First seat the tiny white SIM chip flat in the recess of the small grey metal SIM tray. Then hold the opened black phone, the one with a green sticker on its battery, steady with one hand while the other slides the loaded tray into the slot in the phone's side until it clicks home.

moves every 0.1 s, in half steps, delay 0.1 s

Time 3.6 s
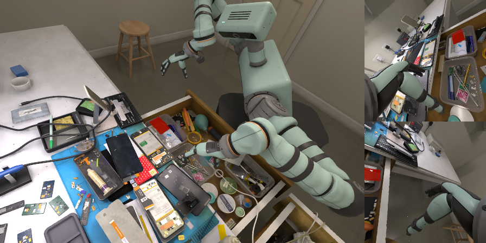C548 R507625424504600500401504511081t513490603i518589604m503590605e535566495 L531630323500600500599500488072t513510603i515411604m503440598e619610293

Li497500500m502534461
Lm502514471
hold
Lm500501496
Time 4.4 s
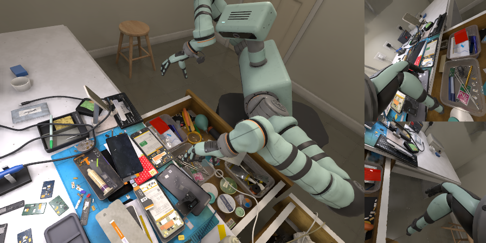C548 R507625424504600500401504511081t513490603i518589604m503590605e535566495 L528630324501600500600499498060t513511603i513411604m505464562e615606292

L462496521499464502500e435464485
L462494521500462500500e419480483
L462494521499462502500e415478487
L462494521499464502500e414476494
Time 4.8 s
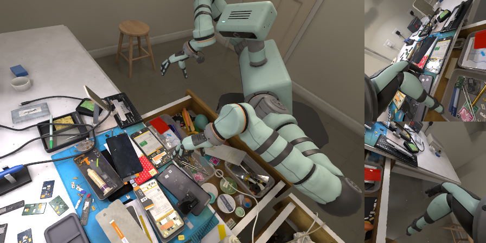C548 R507626424504600500401505511081t513490603i518589604m503590605e535566495 L519630328501600500596500527060t513511603i513411604m505464562e600599289

L462494521500464503500e412480500
L462496521500464503500e412482506
L461500520500464500500e410480512
L458510523500466500500e408484518
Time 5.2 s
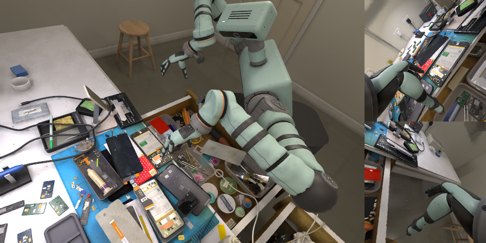C548 R507626424504600500401505511081t513490603i518589604m503590605e535566495 L510630332500600500585499552060t513511603i513411604m505464562e581595290

L454520524499470502500
L468518517499480502500
L488506508
hold
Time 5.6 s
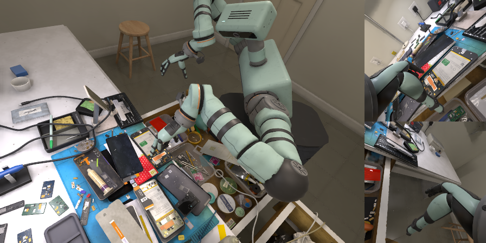C548 R507626424505600500401505511081t513490603i518589604m503590605e535566495 L502634336500600500576500565060t513511603i513411604m505464562e569592293

hold
hold
hold
hold
hold
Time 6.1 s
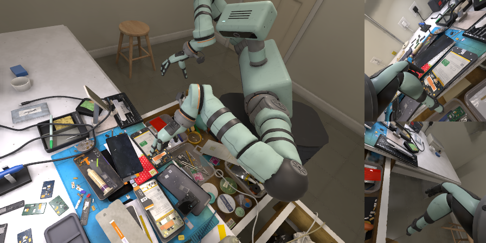C548 R507626424505600500401505511081t513490603i518589604m503590605e535566495 L502634336500600500576500565060t513511603i513411604m505464562e569592293

L504494501
L506492502500498500500
hold
hold
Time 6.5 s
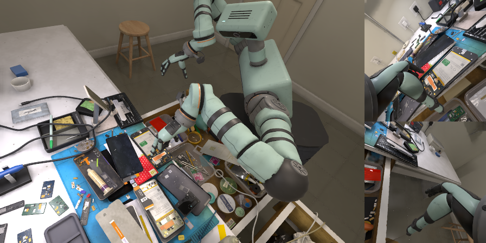C548 R507626424505600500401505511081t513490603i518589604m503590605e535566495 L503633336500600500576500565060t513511603i513411604m505464562e569592293

L502496501
hold
L500502500
L495512496
L494518492
L492518491
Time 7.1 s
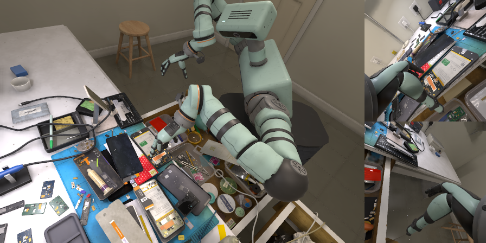C548 R507626424505600500401505511081t513490603i518589604m503590605e535566495 L502636335500600500576500565060t513511603i513411604m505464562e569593293

L492514491
L490508490
L492502494
L497502497
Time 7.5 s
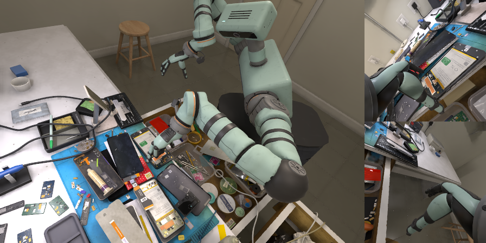C548 R507626424505600500401505511081t513490603i518589604m503590605e535566495 L499639332500600500576500565060t513511603i513411604m505464562e569593293

L502502501
L506500505
L511500509
L515498513
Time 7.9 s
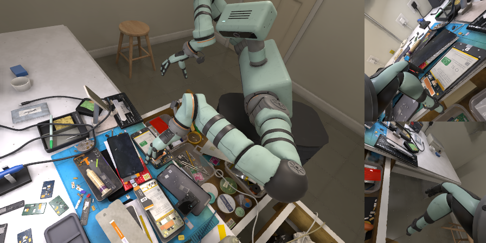C548 R507626424505600500401505511081t513490603i518589604m503590605e535566495 L500640333500600500576500565060t513511603i513411604m505464562e569593293

L517496514
L515496513
L517496514
L516496515
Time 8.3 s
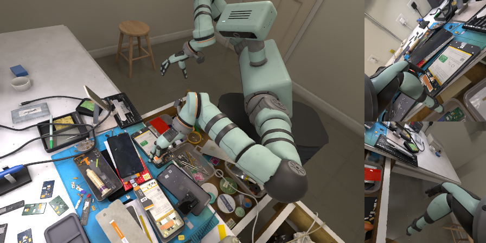C548 R507626424505600500401505511081t513490603i518589604m503590605e535566495 L503640335500600500576500565061t513511603i513409603m505464562e569593293

L513494513i500502501
L508494506
L505482504i500502501
L503460503
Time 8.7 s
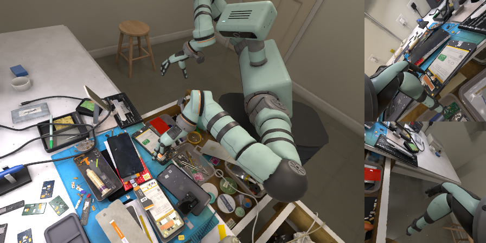C548 R507626424505600500401505511081t513490603i518589604m503590605e535566495 L505640337500600500576500565061t513511603i513410604m505464562e569593293

L502456501
L502476501500502500500i500499500
L502492501
hold
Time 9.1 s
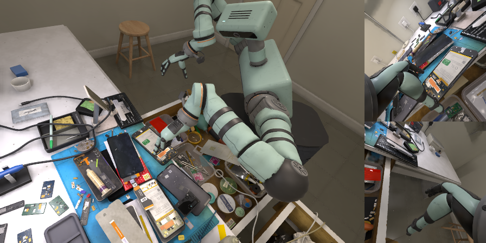C548 R507626424505600500401505511081t513490603i518589604m503590605e535566495 L505634337500600500576500565060t513511603i513412604m505464562e569593293

hold
L503498490t500495501i500505501
L505500475500500503500t500491500i500510497
L506500471t500489496i500512493
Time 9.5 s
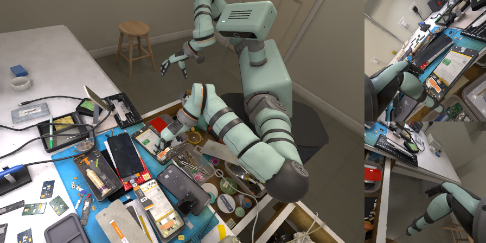C548 R507626424505600500401505511081t513490603i518589604m503590605e535566495 L505634335500600500576500565056t513508604i513415605m505464562e572594292

L504500473502502501500t500487489i500510489
L504500473500502503500t500488487i500509488
L504500473500500503500t500489490i500510493
L504498473500500503500t501489495i501510496
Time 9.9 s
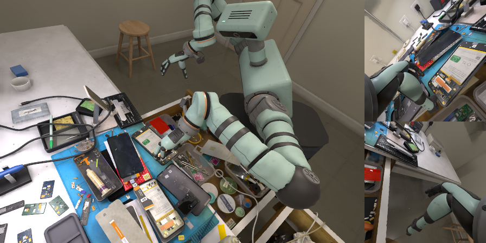C548 R507626424505600500401505511081t513490603i518589604m503590605e535566495 L505635328498600501577501564032t513492594i513431593m505464562e579596290

L504498473500502503500t501490498i501509499
L504500473t501488500i501511500
L504500473502500501500i501505500
L504500473502500504500i501505500
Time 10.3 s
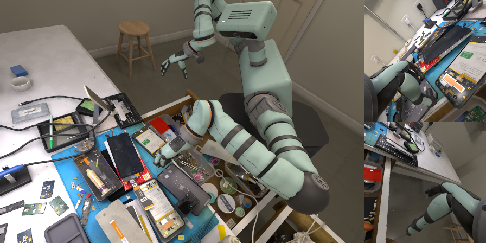C548 R507626424505600500401505511081t513490603i518589604m503590605e535566495 L506636322497600502577501563013t514479591i514443592m505464562e585599289

L506500474t501496500i501504500
L505500475500502503500t499504499i500503499
L504502480t500498497i501509496m500500498
L503504490t500500499i500501500m500499500
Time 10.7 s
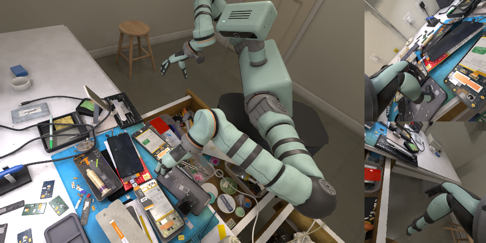C548 R507626424505600500401505511081t513490603i518589604m503590605e535566495 L506637316494600503578502563008t514476591i515447591m505464562e590602288

L501504498t501497500
L502506501t500499500i500500501m500500501
L502506501t501493497i501508496m500500498
L503506503t500499500i500501500m500501500
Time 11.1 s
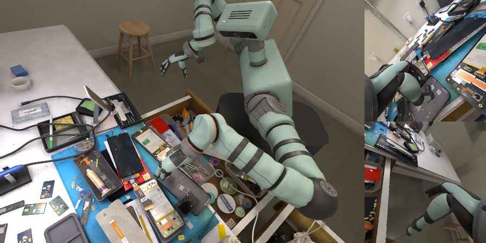C548 R507626424505600500401505511081t513490603i518589604m503590605e535566495 L506639315494600503578503563005t515474590i515449591m505463562e590602288

L503506503i499497501m500500501
L502506501
L502506501
Lt500501501
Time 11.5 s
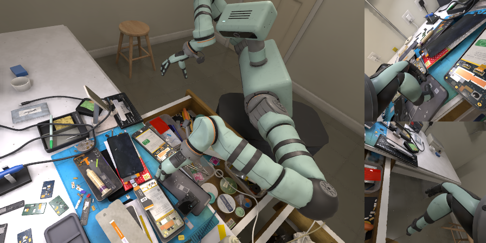C548 R507626424505600500401505511081t513490603i518589604m503590605e535566495 L506641315494600503578503563004t515473590i515449591m505463562e591602288

hold
hold
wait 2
L502502501
L502506501502502501500
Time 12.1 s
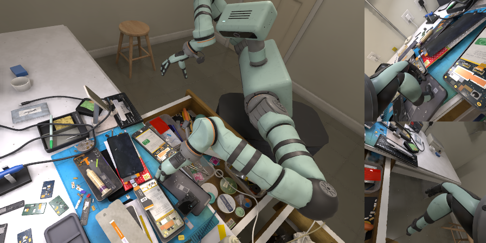C548 R507626424505600500401505511081t513490603i518589604m503590605e535566495 L506642315494600503578503563005t515474591i515448591m505463563e591603288

L502506501
L503504500
hold
L502498501
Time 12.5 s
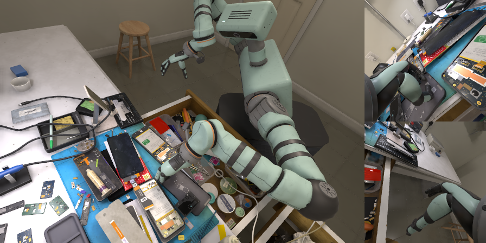C548 R507626424505600500401505511081t513490603i518589604m503590605e535566495 L506643315494600504578503562005t515474591i515448591m505463563e591603288

hold
Li500499501
hold
L502500501
hold
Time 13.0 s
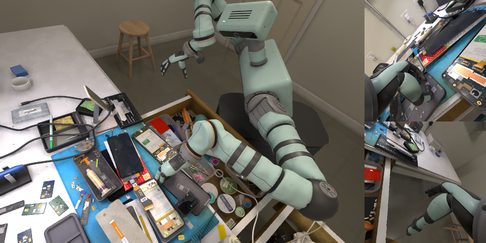C548 R507626424505600500401505511081t513490603i518589604m503590605e535566495 L506643315494600503578503562005t515474591i515448592m505463563e591603288

hold
hold
hold
L502502501
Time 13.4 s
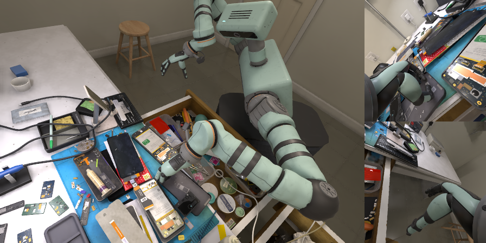C548 R507626424505600500401505511081t513490603i518589604m503590605e535566495 L506643315493600503578503562005t515474591i515448592m505463563e591603288

hold
hold
Lt500495500i500504501
Li500504500
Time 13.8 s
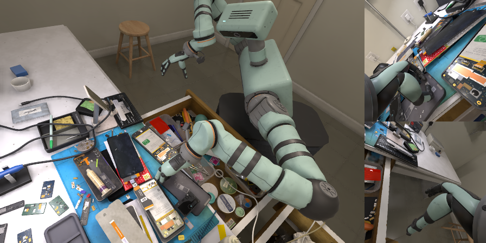C548 R507626424505600500401505511081t513490603i518589604m503590605e535566495 L506644315493600503578503562004t515473591i515449592m505463563e591603288

L502500501i500505500
Lt500501500i500501500
L502500501t500499499i500503499m500500499
L502502501m500500497
hold
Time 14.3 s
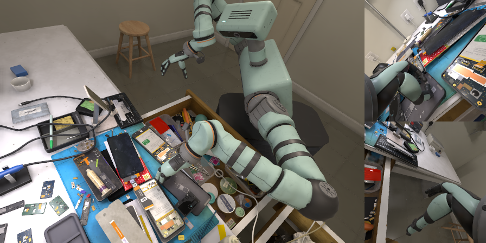C548 R507626424505600500401505511081t513490603i518589604m503590605e535566495 L506644315494600503578503562001t515471590i515451592m505463562e591603288

Lm500500497
hold
L503502503
hold
L502504501
hold
L503502503
hold
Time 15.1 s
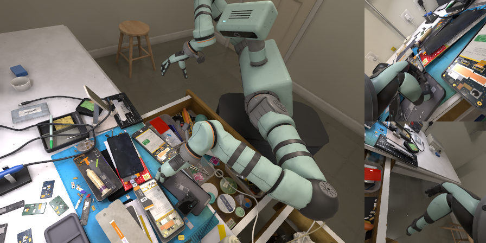C548 R507626424504600500401505511081t513490603i518589604m503590605e535566495 L506644315494600503578503562001t515471590i515451592m505463558e591603288

hold
L502504501
hold
hold
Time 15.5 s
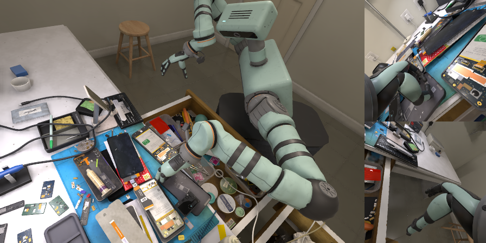C548 R507626424504600500401505511081t513490603i518589604m503590605e535566495 L506644315494600503578503562001t515471590i515451591m505463558e591603288

hold
L502500501m500500499
L502498501
L503496503
L503492503
L506488499500496500500i500501499m500500501
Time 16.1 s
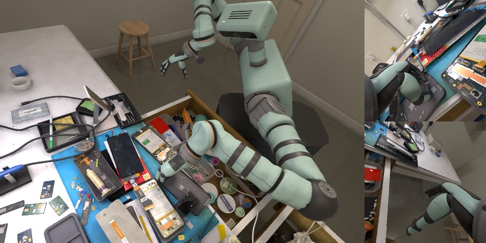C548 R507626424505600500401505511081t513490603i518589604m503590605e535566495 L506644315494600504578502562001t514472590i515452592m505463558e591603288

L511486496500490500500t500499499
L520488488500480500500
L528494482501472498500m500500501
L531496481500468497500
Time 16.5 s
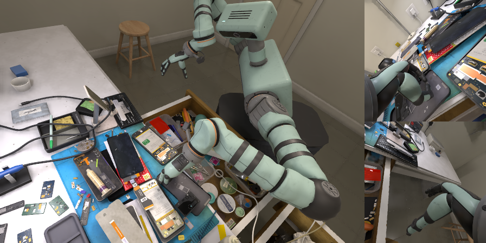C548 R507626424505600500401505511081t513490603i518589604m503590605e535566495 L510642312494600504569502573001t514472590i515452591m505463559e593602288

L531496481500466497500
L532496480501466498500
L531498481501468498500
L522502489500480500500
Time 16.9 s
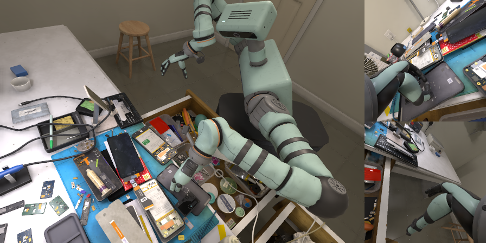C548 R507626424505600500401505511081t513490603i518589604m503590605e535566495 L516642307494600503548500588001t514472590i515452591m505463559e596599288

L510504498498492499500
hold
L502498501
hold
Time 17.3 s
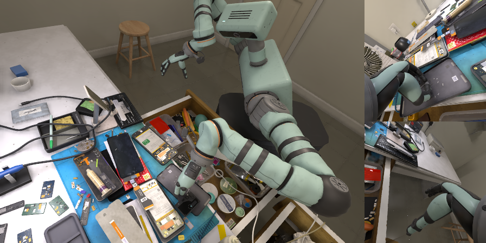C548 R507626424505600500401505511081t513490603i518589604m503590605e535566495 L517643307495600502545500589001t514472590i515452591m505463559e596599289

hold
L502498501500494500500
L502498501500488500500e483498499
hold
hold
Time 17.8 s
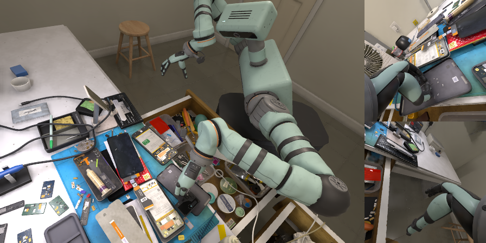C548 R507626424505600500401505511081t513490603i518589604m503590605e535566495 L517643307495600502540500592001t514472590i515452591m505463559e594599289

hold
hold
L503498500
L503498500500498500500
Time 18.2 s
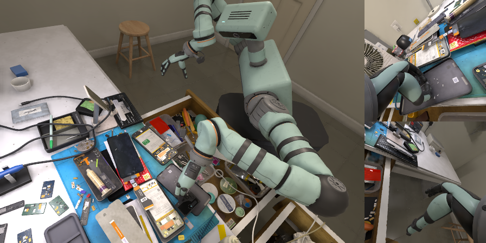C548 R507626424504600500401505511081t513490603i518589604m503590605e535566495 L517643307494600502540500592001t514472590i515452591m505463559e594599289

hold
hold
hold
hold
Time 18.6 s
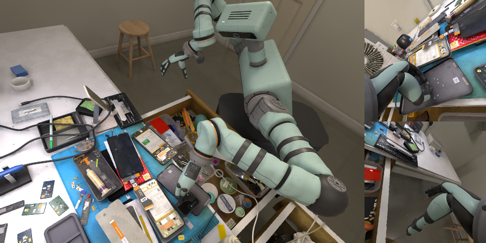C548 R507626424505600500401505511081t513490603i518589604m503590605e535566495 L518644306495600502539500592001t514472590i515452591m505463559e594599289

hold
hold
hold
hold
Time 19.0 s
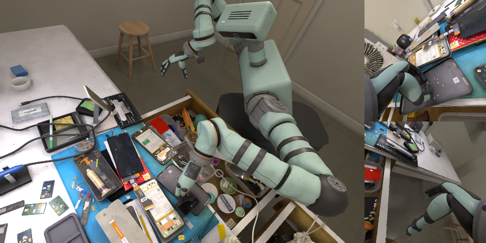C548 R507626424505600500401505511081t513490603i518589604m503590605e535566495 L518644306495600502539500592001t514472590i515452591m505463559e594599289

hold
hold
hold
hold
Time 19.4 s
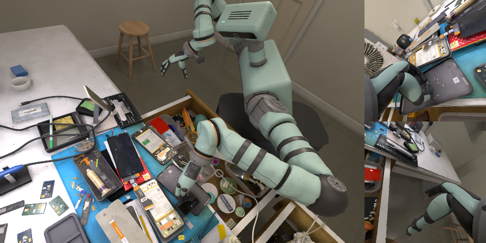C548 R507626424505600500401505511081t513490603i518589604m503590605e535566495 L518644306495600502539500592001t514472590i515452591m505463559e594599289

L500496503
hold
hold
hold
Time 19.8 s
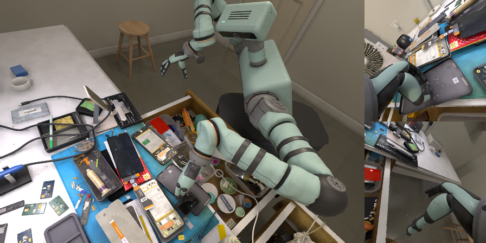C548 R507626424505600500401505511081t513490603i518589604m503590605e535566495 L517644307495600502539500592001t514472590i515452591m505463559e594599289

hold
Li500501500
Lt500499500i500501500
Lt500501500i500499500
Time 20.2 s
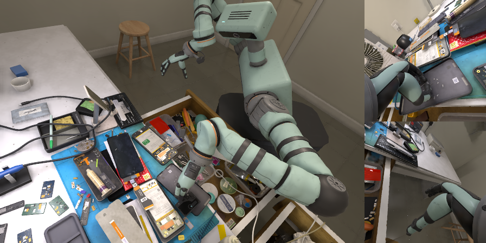C548 R507626424505600500401505511081t513490603i518589604m503590605e535566495 L517643307495600502539500592001t514472590i515452592m505463559e594599289

Lt500502500i500498500
hold
hold
Li499498500m500500501
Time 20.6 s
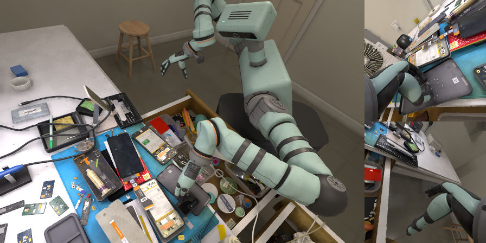C548 R507626424505600500401505511081t513490603i518589604m503590605e535566495 L517644307495600502539500592004t514473590i515450592m505463559e594599289

Lm500500502
hold
Lm500500502
hold
Lt500502501i500498500
L502492501m500500501
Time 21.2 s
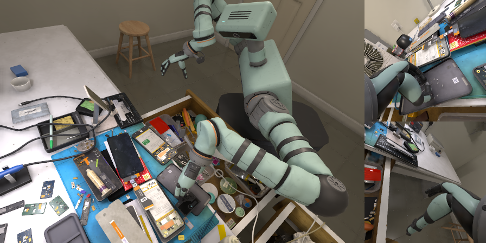C548 R507626424505600500401505511081t513490603i518589604m503590605e535566495 L517644307495600502539500592006t514474590i515448592m505464562e594599289

L504488501
L508490499499504502500t500501500
L513492497497506500500
L518492494496508499500
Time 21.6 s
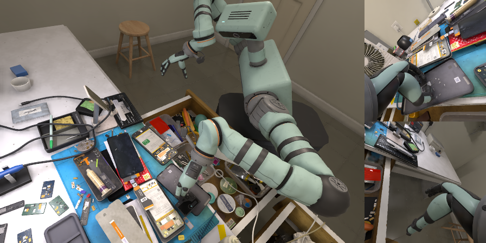C548 R507626424505600500401505511081t513490603i518589604m503590605e535566495 L519642306494600501541501591008t514476591i515446592m505464562e596599289

L518494494494508498500
L513496497
hold
hold
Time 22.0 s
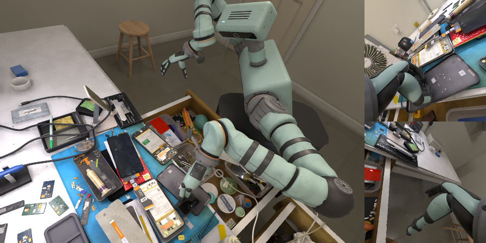C548 R507626424505600500401505511081t513490603i518589604m503590605e535566495 L521642305495600499545503589008t514476591i515446592m505464562e599600289

hold
Rt509506502i500504498m500502500
Rt536527499i501513494m500509498
Rt550553486i503524485m500518495
Rt539572469i504526481m500529488
Rt502574460i504520483m500527486
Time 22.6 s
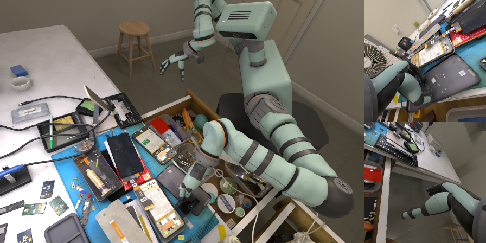C548 R507626424505600500401505511068t556523599i519605596m503603602e535566495 L521642305495600499545503589008t514476591i515446592m505464562e599600289

Rm500516490
Rt482526484m500509492
Ri500503496m500505494
Rt495504498
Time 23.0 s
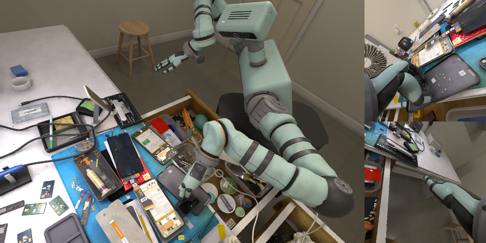C548 R507626424505600500401505511025t550585563i522619584m503627588e535566495 L521642305495600499545503589008t514476591i515446592m505464562e599600289

L503500500
Rt498501501 L503504500
Rt499500500 L503504500
Rt501500500 L502502501
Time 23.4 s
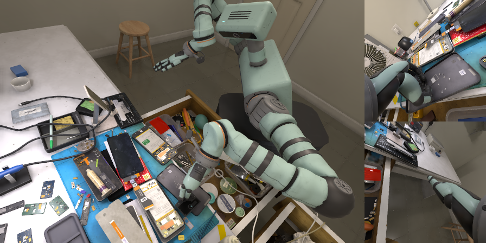C548 R507626424505600500401505511024t547587563i522618584m503628586e535566495 L521643305495600499545503589008t514476591i515446592m505464562e599601289

Rt499501500
Rt500501500
hold
hold
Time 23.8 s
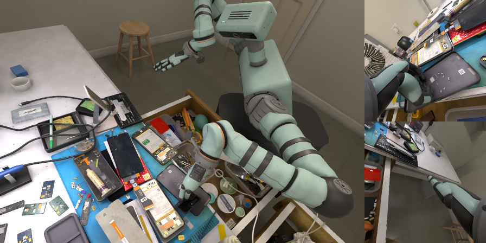C548 R507626424505600500401505511024t547587563i522618584m503628586e535566495 L521644305495600499545503589008t514476591i515446592m505464562e599601289

Rt499501500
Rt499501500 L502500501
Rt498501500 L502502501
Rt499500500 L502504501
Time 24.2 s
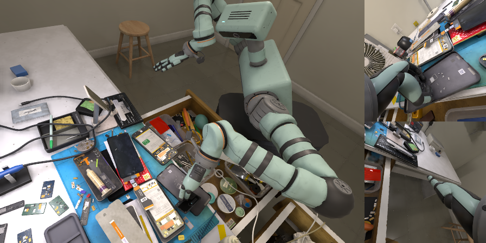C548 R507626424504600500401505511024t547587562i522618584m503628586e535566495 L521644305495600499545503589008t514475590i515446592m505464562e599601289

Rt501500500
Rt501500500
hold
Rt499500500
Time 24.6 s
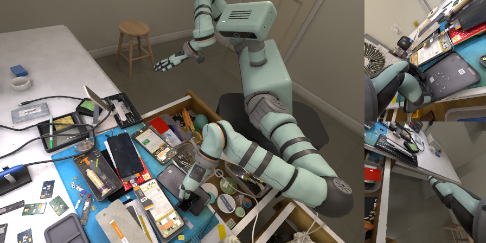C548 R507626424505600500401505511024t548587562i522618584m503628586e535566495 L521644305495600499545503589008t514475590i515446591m505464562e599601289

Rt501500500 Li499499501
Rt499500500
hold
Rt499500500 Lt500496501i500504501
L503502500
Li501505500
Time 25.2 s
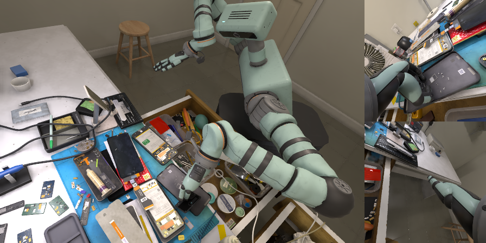C548 R507626424505600500401505511024t546587562i522619584m503628586e535566495 L521644305495600499545503589005t514473590i515448592m505464562e599601289

L503502503503500500500i501505500
Lt500498500i500505500
Lt500502499i500502499
Lt500500498i500503498m500500498
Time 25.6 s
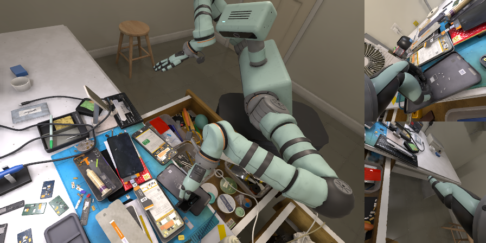C548 R507626424505600500401505511024t546587562i522619584m503628586e535566495 L521644305495600500545502590003t514472591i515450592m505464562e599601289

Lm500500497
Lt501497499i501503499
Lt501497500m500500497
L503502503
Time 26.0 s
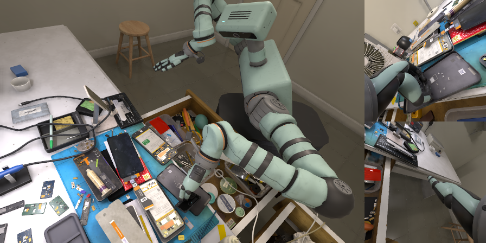C548 R507626424505600500401505511024t546587562i522619584m503628586e535566495 L521644305495600500545502589003t514473589i515450591m505464560e599601289

hold
Lt500498500m500500498
Ri500501499
hold
Ri500502498
hold
R501498496499496502500
